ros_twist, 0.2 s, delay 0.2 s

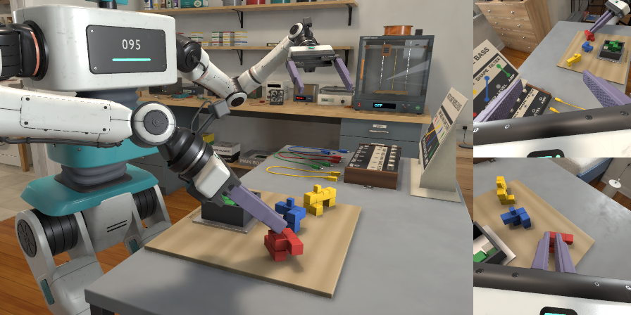R 553 -33 67, 47 59 -66, 78 -62 1, 11. L 400 447 254, 63 -54 -56, -68 -73 -6, 128. Base. Camera 855 -522 336, -60 76 -27, 78 62 1

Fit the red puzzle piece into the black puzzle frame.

right_twist: {linear: {x: -0.001, y: 0.001, z: 0.082}, angular: {x: 0.00, y: 0.00, z: -0.04}}
right_gripper: {position: 0.000}
left_twist: {linear: {x: 0.000, y: 0.000, z: 0.000}, angular: {x: 0.00, y: 0.00, z: 0.00}}
left_gripper: {position: 0.128}
cmd_vel: {linear: {x: 0.000, y: 0.000}, angular: {z: 0.00}}
